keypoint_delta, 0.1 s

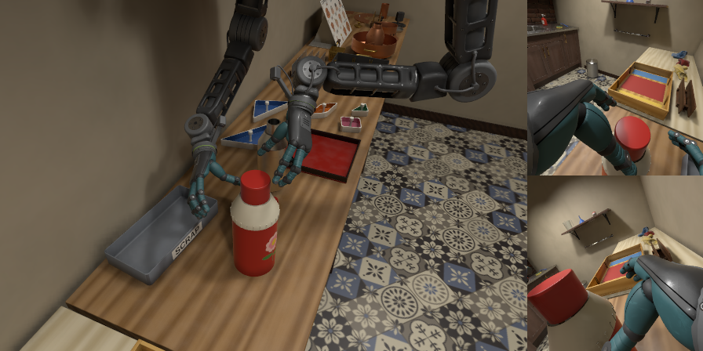R -71 594 646, 69 47 -55, -55 -14 -82, 96, tips 13 -26 114, 21 121 115, 4 121 116, -13 122 112. L 28 491 646, -57 80 -21, -35 0 94, 96, tips 15 9 124, 24 -102 126, 6 -103 125, -10 -40 66. Base. Camera 802, 2 63 78, 100 -3 0

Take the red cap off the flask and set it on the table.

R513543530502489480478510496t502499499i500500500m500500500r500500500 L499499499503501496499501504t500500501i500500500r500500500 B500500500
